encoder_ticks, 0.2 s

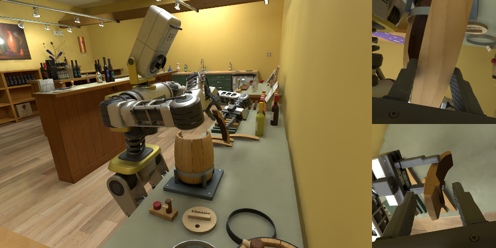R joints 94 11 -77 118 73 -72 -44, 332 133 294, 27 57 -78, -34 -70 -63, 50. L joints 63 65 -67 99 142 -84 -88, 355 181 221, -39 -81 -44, 90 -43 0, 44. Torso joints 424. Base. Camera 557 -791 554, -36 88 -31, 93 37 -5
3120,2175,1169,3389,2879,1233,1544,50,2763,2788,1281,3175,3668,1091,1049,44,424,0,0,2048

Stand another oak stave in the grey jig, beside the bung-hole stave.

3114,2167,1158,3381,2865,1238,1544,50,2763,2788,1282,3175,3669,1091,1048,34,424,0,0,2048
